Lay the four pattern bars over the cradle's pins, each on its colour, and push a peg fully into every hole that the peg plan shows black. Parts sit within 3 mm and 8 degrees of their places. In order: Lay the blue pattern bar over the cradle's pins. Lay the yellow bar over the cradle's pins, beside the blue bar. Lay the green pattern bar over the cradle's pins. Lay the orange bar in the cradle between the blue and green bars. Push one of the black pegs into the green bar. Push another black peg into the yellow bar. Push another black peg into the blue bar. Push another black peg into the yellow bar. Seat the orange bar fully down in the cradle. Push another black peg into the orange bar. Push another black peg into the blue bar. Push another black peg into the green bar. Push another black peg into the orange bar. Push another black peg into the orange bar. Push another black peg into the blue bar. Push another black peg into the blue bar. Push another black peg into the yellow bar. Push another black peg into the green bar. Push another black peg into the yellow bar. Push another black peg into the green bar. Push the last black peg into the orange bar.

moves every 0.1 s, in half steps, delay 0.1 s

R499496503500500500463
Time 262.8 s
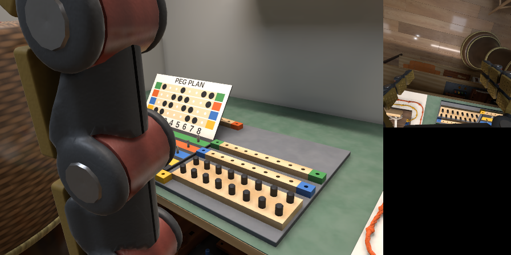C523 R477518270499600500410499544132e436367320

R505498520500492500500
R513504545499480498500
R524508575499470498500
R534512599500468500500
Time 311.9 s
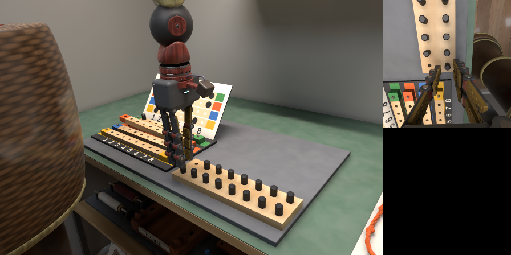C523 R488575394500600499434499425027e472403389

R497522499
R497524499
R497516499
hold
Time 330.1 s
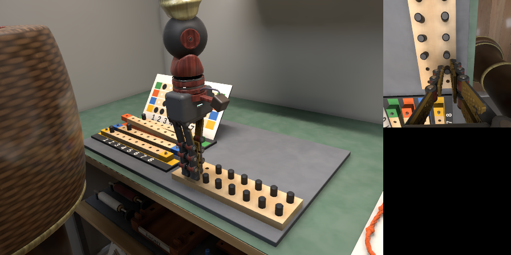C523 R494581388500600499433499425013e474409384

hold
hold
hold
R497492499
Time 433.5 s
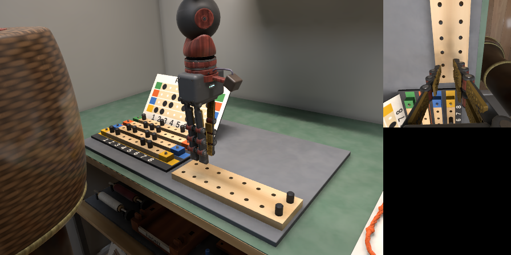C523 R504573391499600500434499425026e484402385

R520496481
hold
R497496499
hold
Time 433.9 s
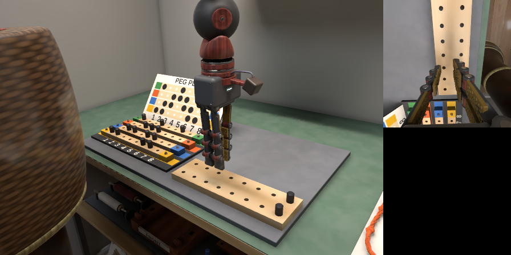C523 R508573387500600500434499425027e484402383

R495496503
R470496521
R441494543
R423492556
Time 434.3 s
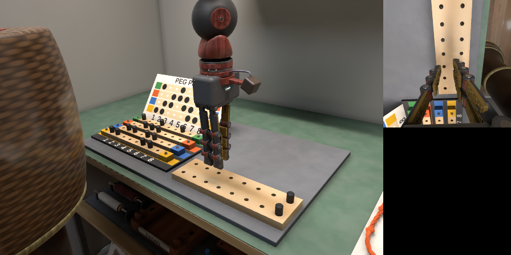C523 R505573390499600499434499425027e482401388

R427492555
R456494533
R490496503
R532500470
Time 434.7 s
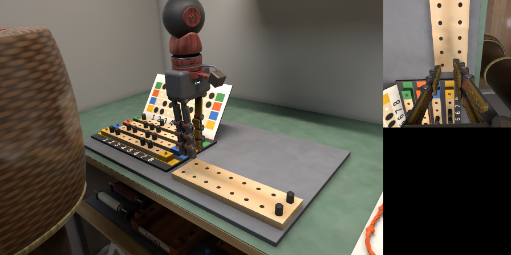C523 R493572400500600499434499425026e478400394

R561502447
R575502440
R572502442
R554500455499500498500
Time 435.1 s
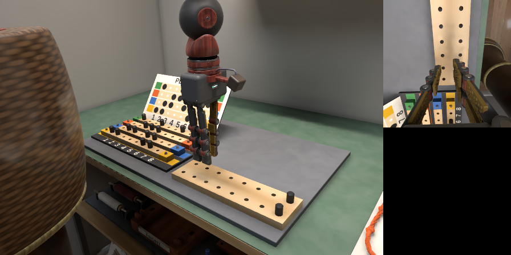C523 R506573389499600500434499425026e484402384

R536496469
R514496484
hold
hold
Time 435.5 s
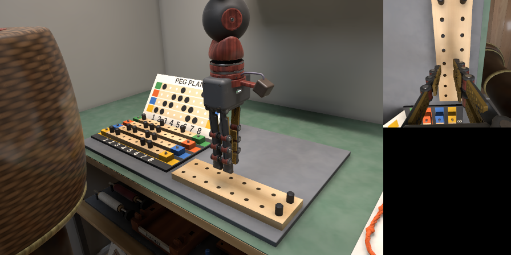C523 R513574384500600500434500425026e486403380

R500496500
R495496503
R475496517
R451494536
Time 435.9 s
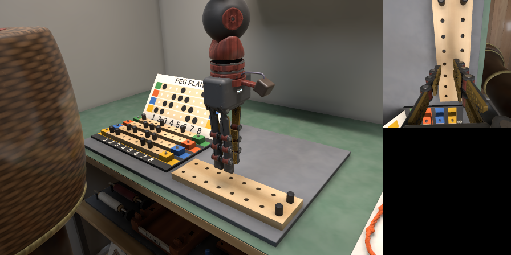C523 R512573384500600499434500425026e485403382

R439494544
R443494542
R477496516
R516498483
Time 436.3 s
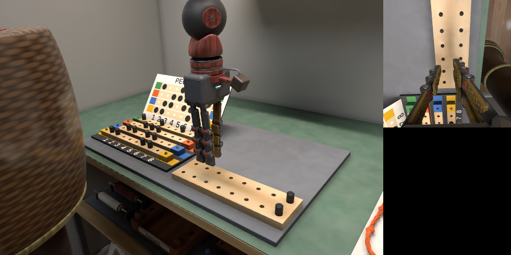C523 R501573393500600499434499425026e481401388

R555500454
R571502440
R565500447
R544498462
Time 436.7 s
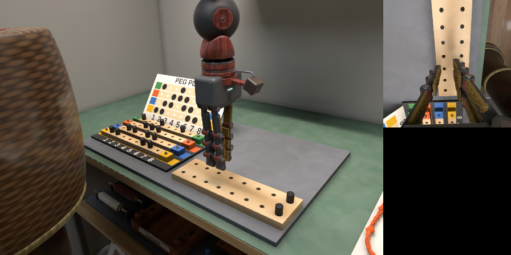C523 R513574384500600500434500425027e486404379

R520496481
hold
hold
hold
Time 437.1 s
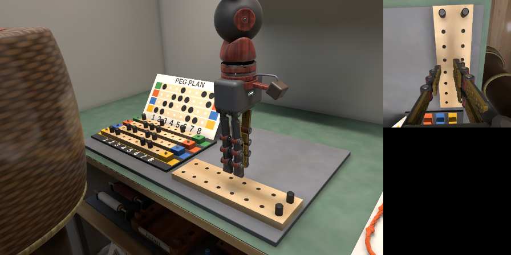C523 R517574380500600499434500425026e487404378

R513498487
R531498473
R553496458
R566496449
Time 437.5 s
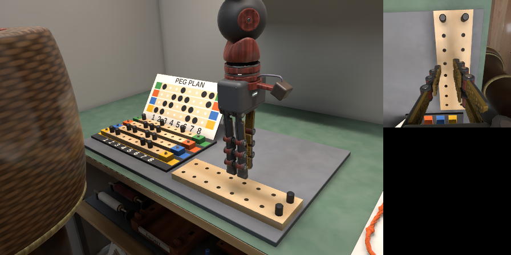C523 R522574377500600499434499425026e489406374

R570498443
R564500445
R552502456
R534504470
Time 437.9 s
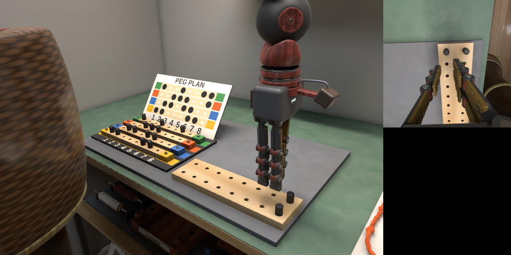C523 R536574365500600500434500425026e493410366

R516502483
hold
hold
hold
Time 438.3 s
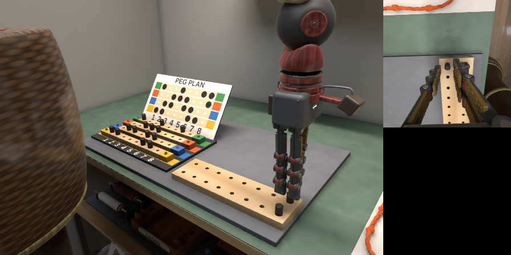C523 R539575362500600499434500425026e493412365

hold
hold
R497510499
R497520499
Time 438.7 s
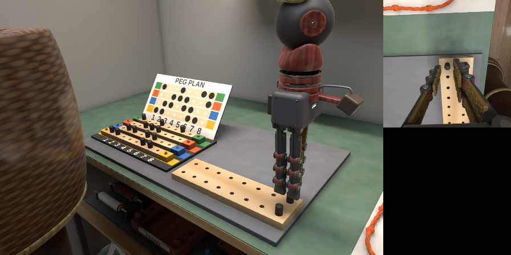C523 R539576362500600499434500425027e494412365

R497524499
R498516501
hold
R497498499
